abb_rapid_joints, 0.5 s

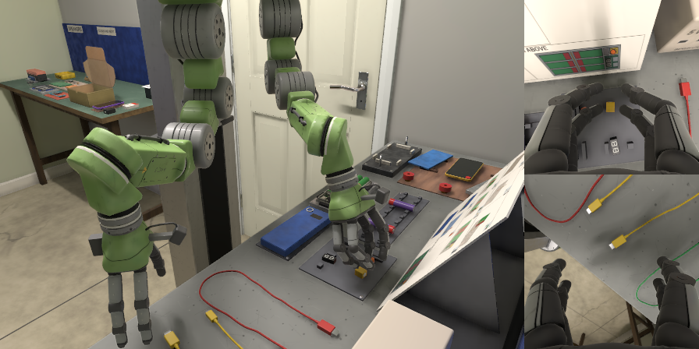R joints 71 -20 76 57 66 -152 48, 220 -570 82, 3 2 -100, 58 -82 0, 126, tips 18 -74 147, 18 74 147, -18 74 147, -18 -74 147. L joints -53 16 61 16 8 -84 151, 509 -259 58, 44 -15 -89, -32 -95 0, 24, tips 18 20 147, 18 -20 147, -18 -20 146, -18 20 146. Torso joints 718. Base. Camera 638 -876 537, -46 77 -44, 87 50 -3
T_ROB_R: MoveAbsJ [70.7,-19.9,76.5,57.5,65.6,-151.8,48.3], vmax, fine, tool0;
T_ROB_R: g_MoveTo 126.1;
T_ROB_R: Set_thumb [18.4,-73.8,146.7];
T_ROB_R: Set_index [18.4,73.6,146.7];
T_ROB_R: Set_middle [-18.4,73.7,146.7];
T_ROB_R: Set_ring [-18.4,-73.7,146.7];
T_ROB_L: MoveAbsJ [-52.7,15.9,61.2,16.3,8.4,-84.0,150.5], vmax, fine, tool0;
T_ROB_L: g_MoveTo 24.3;
T_ROB_L: Set_thumb [18.5,20.4,146.5];
T_ROB_L: Set_index [18.4,-20.0,146.6];
T_ROB_L: Set_middle [-18.4,-20.2,146.5];
T_ROB_L: Set_ring [-18.4,20.2,146.4];
Set_torso [718.2];
Set_base [0.0,0.0,0.0];

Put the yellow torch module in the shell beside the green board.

T_ROB_R: MoveAbsJ [70.7,-19.6,75.6,57.8,65.1,-151.2,47.8], vmax, fine, tool0;
T_ROB_L: MoveAbsJ [-52.7,16.7,59.6,14.3,6.8,-80.8,150.6], vmax, fine, tool0;
T_ROB_L: g_MoveTo 24.6;
T_ROB_L: Set_thumb [18.5,20.5,147.0];
T_ROB_L: Set_index [18.4,-20.3,146.7];
T_ROB_L: Set_middle [-18.4,-20.6,146.6];
T_ROB_L: Set_ring [-18.4,19.9,146.8];
Set_torso [721.4];
